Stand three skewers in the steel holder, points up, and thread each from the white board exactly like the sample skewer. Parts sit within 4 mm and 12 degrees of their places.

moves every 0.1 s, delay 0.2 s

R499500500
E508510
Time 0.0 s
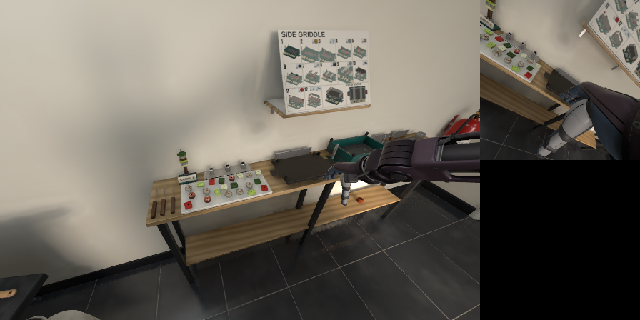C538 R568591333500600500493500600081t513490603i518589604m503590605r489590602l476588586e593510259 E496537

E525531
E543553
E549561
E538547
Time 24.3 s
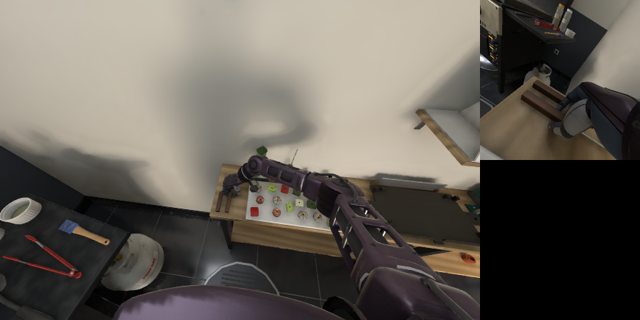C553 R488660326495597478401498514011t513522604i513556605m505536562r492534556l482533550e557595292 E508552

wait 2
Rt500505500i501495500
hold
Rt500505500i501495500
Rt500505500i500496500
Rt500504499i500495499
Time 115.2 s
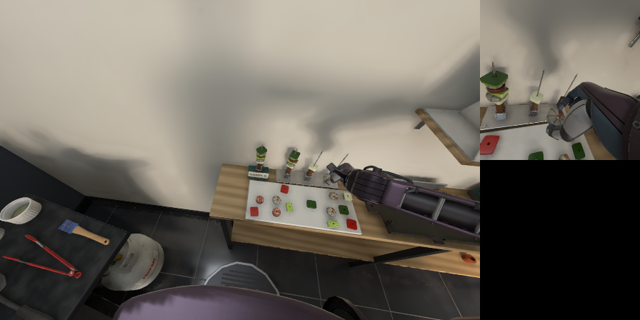C553 R575620326477594525569497573019t513517604i513560605m506537555r492535549l482534545e612558250 E508552

R503481530t501508499i501492499r499501499e494490519
R502489519500500500500
Rm500501499l500501500
R499498501i501492498
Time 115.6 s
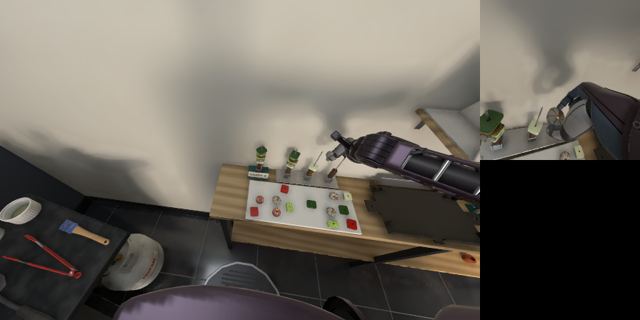C553 R577608340477594525568498573019t513517604i513560605m506537554r492535548l482534544e610554258 E508552

Rt500509499l500501499
hold
hold
hold
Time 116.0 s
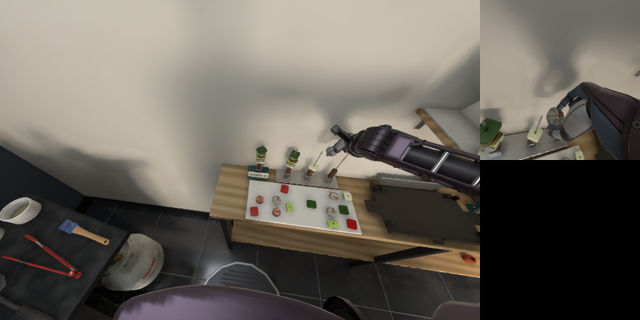C553 R577607343477594525568498573020t513517604i513560605m506538553r491536548l481535543e609553260 E508552

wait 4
R499500499
hold
hold
hold
R494500504
R489501509
R486502512
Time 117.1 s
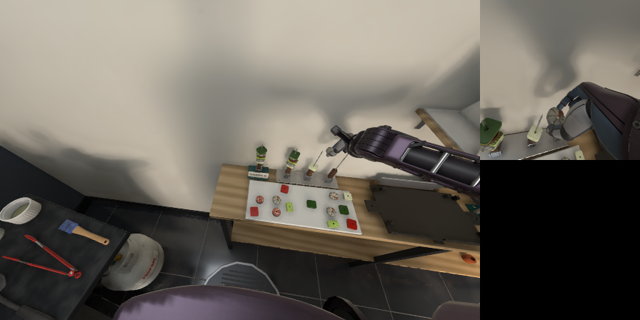C553 R577607343477594525568498573019t513517605i513560605m506538553r491536548l481535543e609553260 E508552

R487503512
R491504507t502509498m500500499r500500499
R496505502
R499508499
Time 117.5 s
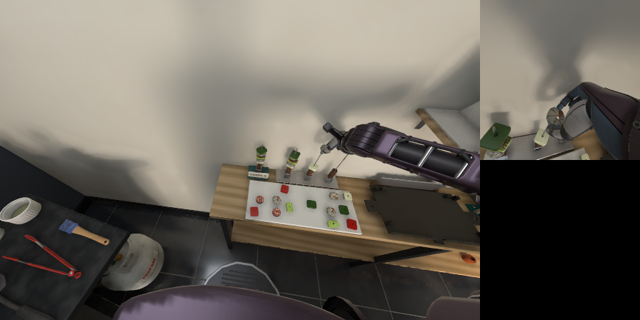C553 R573608347476594525568498573019t513517605i513560605m506538553r491536548l481535543e607553265 E508552

R499511499
R499517499
R499523500
R499530500e497512504
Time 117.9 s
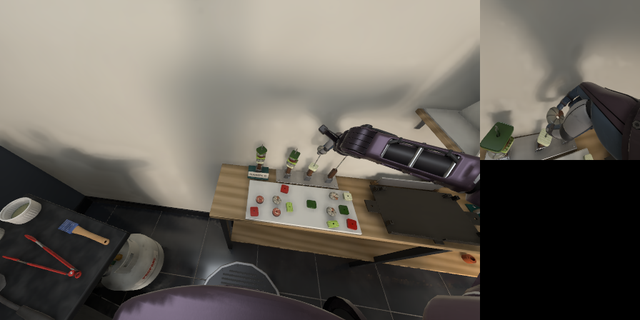C553 R572612348477594525569498573019t514518604i513560605m506538552r491536547l481535543e606555266 E508552

R499532499e496513505
R499532499e496512505
R499529499t500508498i501491498
R499522499
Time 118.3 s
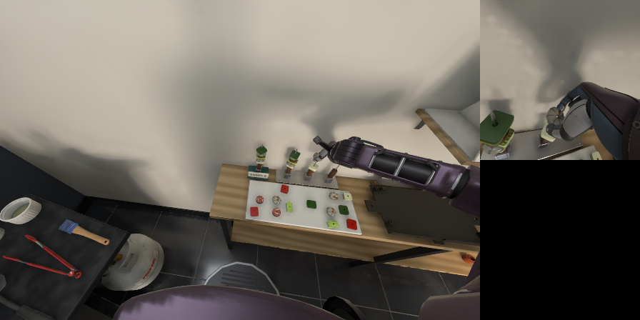C553 R572623348477594525568498573019t514518604i513560605m506538552r491536547l481535543e605560268 E508552

R499514499
R499506499
hold
hold
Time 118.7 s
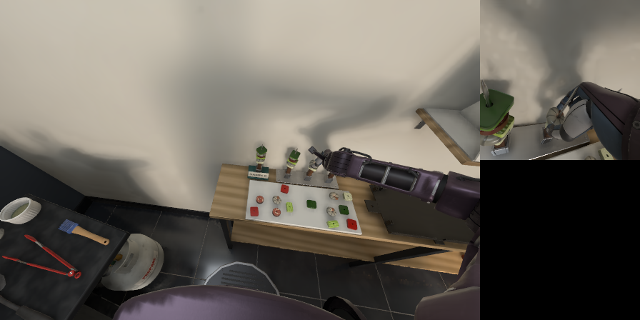C553 R573632347477594525568498573019t514517604i513560605m506538552r491536547l481535543e603564270 E508552

Rt500507499i500494499
R499500500500499500500t500502500i500498500
Rt500499500i500501500
R500498498t500497500i500503500
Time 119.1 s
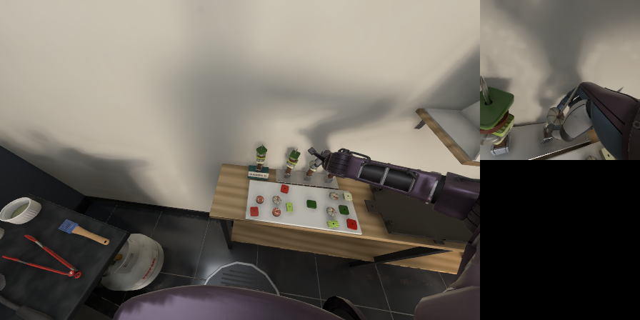C553 R572633347477594525568498573019t514517604i513560605m506538552r491536547l481535543e603564270 E508552

R502491489t500495500i500505500
R504484480500499500500t500498500i500502500m500499502r500500501l500500501
R500487471500494500500t500493500i500508500m500499504r500498502l500500502
R493496467500488500500t499494500m500500505r500498505l500499503
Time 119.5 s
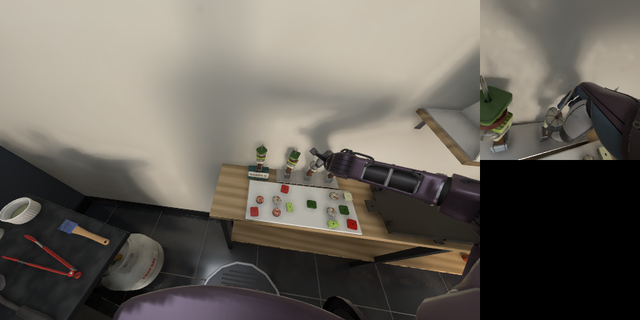C553 R573631345476594525568498574025t514513604i513564605m506538552r491536547l481535543e604563268 E508552

R484510467500483500500i500506500m500500505r500499503l501498505
R478518471500481500500m500500505r500500503l501499503
R475523473500480500500m500499504l500500502e503506490
R475523473500480500500m500500503r500500502l500500501
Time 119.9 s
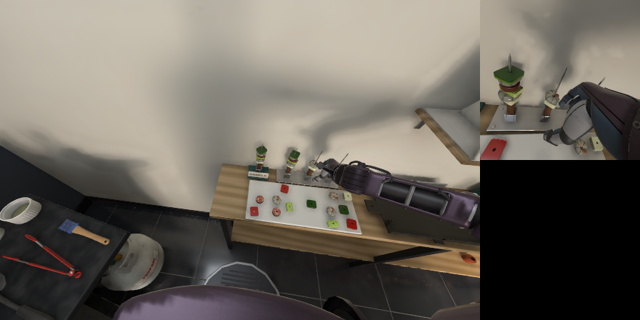C553 R570631333472594520554498584034t513507604i513571605m506537558r491534551l481534547e609562258 E508552

R475523472500479500500l500500501
R475523472499479500500r500500502
R476522473499480500500l501500501
R478520476500482500500r500500502
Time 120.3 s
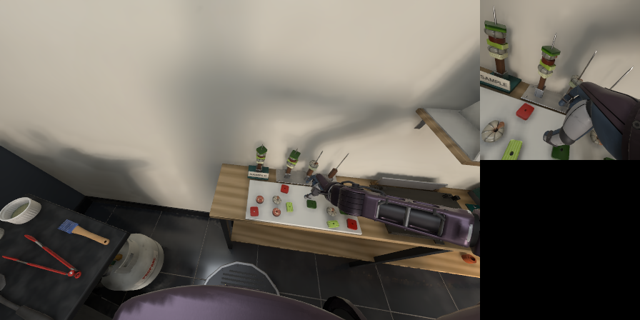C553 R560640321468594512528497596035t513507604i513571605m506537562r491534553l481534548e610565255 E508552

R483515483500487501500
R489509489500492501500l500499501
R495504495500496500500
R498501498
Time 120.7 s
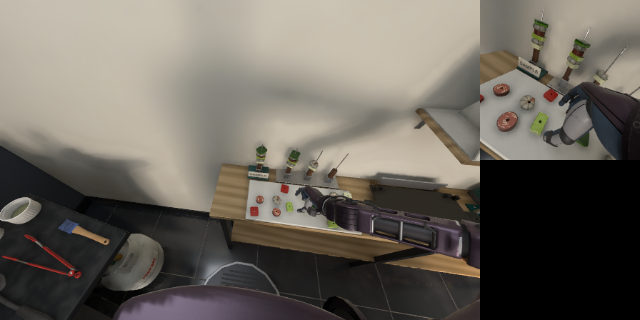C553 R552648313466594504507498600035t513507604i513571605m506537562r491534555l482534549e610569253 E508552

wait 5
R499500501
hold
hold
hold
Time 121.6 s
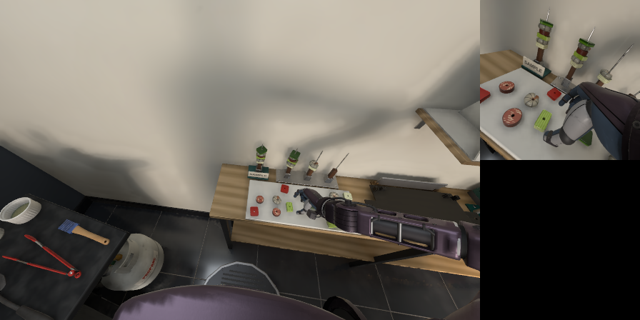C553 R552648312466594504504498600035t513507604i513571605m506537562r491534555l482533550e610570253 E508552

R494504500
R488509501500501500500
R487513501
R489514501e493510510
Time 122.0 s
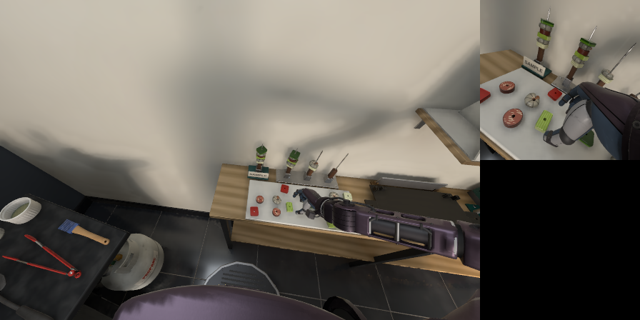C553 R550649312466594504504498600035t513507604i513571605m506537562r491534555l482533550e609570254 E508552

R494514500
R497512500t500506500i500495500
R499508500
Ri500495500
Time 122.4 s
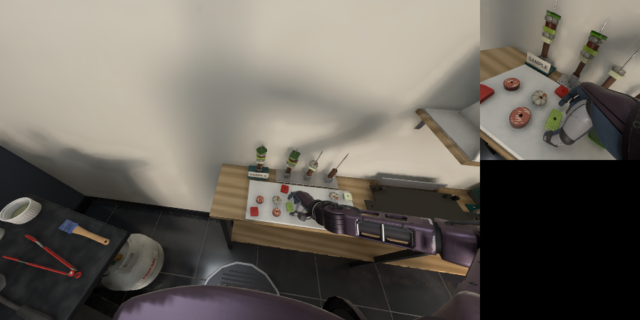C553 R547655312466594504505498600035t513507604i513571605m506537562r491534555l482533550e607575258 E508552

Rt500504500i500495500
Rt500504500i500495500
Ri500495500
Rt500504500i500495500
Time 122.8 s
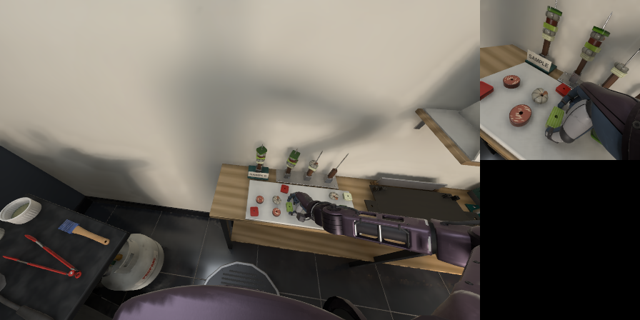C553 R547657313466594504505498600025t513513604i513564605m506537562r491534555l482533550e606576258 E508552

Rt500502500i500497500
Rt501507499i501493499m500500498r500500498l501500498
Rt500509499i501492498m500500497
Rt500511499i501490498r500500497
Rm500500497l501500498
R500492500r500500498
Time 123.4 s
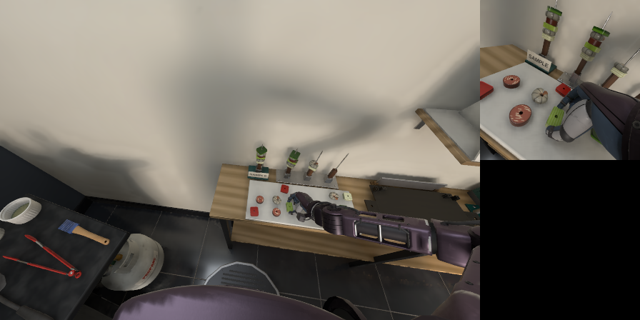C553 R547657313466594504505498600021t513515604i513561605m506537560r491534554l482533548e606576258 E508552

R500480500m500500497r500500498l500500498
R505467505500503500500
R513459511500509500500t501509498m500500497r500500498l500500498
R520455517500515500500
